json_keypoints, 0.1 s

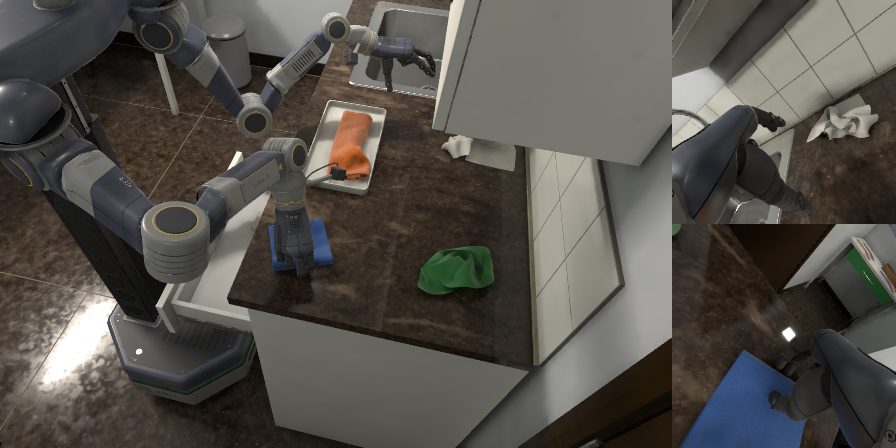R 489 -122 927, -2 6 -100, 40 -91 -6, 29, tips 15 26 124, 24 70 125, 6 69 125, -10 40 66, -21 39 59. L 633 420 1043, 49 9 -87, -85 -16 -50, 96, tips 15 12 123, 24 -104 125, 6 -106 125, -10 -41 65, -21 -39 59. Base. Camera 658 -655 1761, -11 61 -79, 97 23 3
{"right": {"points": [492.1, -128.5, 1046.8, 479.6, -99.5, 928.5, 499.0, -144.1, 925.5], "thumb": [15.0, 25.6, 124.0], "index": [23.7, 69.7, 125.3], "middle": [6.4, 69.0, 125.2], "ring": [-9.7, 40.1, 65.7], "little": [-21.4, 39.0, 59.5]}, "left": {"points": [573.6, 409.0, 1147.2, 583.2, 410.6, 1014.2, 681.9, 429.3, 1072.2], "thumb": [14.9, 12.0, 122.9], "index": [23.7, -104.1, 124.9], "middle": [6.2, -106.3, 125.3], "ring": [-10.0, -40.6, 65.5], "little": [-21.1, -38.7, 59.4]}, "base": [0.0, 0.0, 0.000]}

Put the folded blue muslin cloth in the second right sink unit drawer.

{"right": {"points": [492.1, -128.6, 1047.0, 481.4, -103.8, 928.4, 497.2, -139.8, 926.0], "thumb": [16.0, 34.6, 122.0], "index": [22.7, 64.7, 124.3], "middle": [6.4, 64.0, 123.2], "ring": [-9.7, 40.1, 63.7], "little": [-21.4, 39.0, 57.5]}, "left": {"points": [573.6, 408.9, 1147.2, 583.2, 410.5, 1014.3, 681.9, 429.1, 1072.3], "thumb": [14.6, 12.6, 122.8], "index": [23.9, -105.8, 124.1], "middle": [6.3, -105.8, 125.2], "ring": [-10.0, -40.6, 65.6], "little": [-20.8, -38.8, 59.5]}, "base": [-0.2, 0.0, 0.000]}
